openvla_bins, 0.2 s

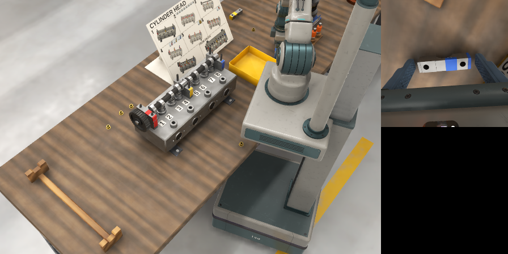R 409 -368 1907, 0 61 79, -18 78 -60, 102. Base. Camera 1312, 0 -61 -80

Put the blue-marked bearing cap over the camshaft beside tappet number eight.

128 128 128 128 128 128 169 128 128 128
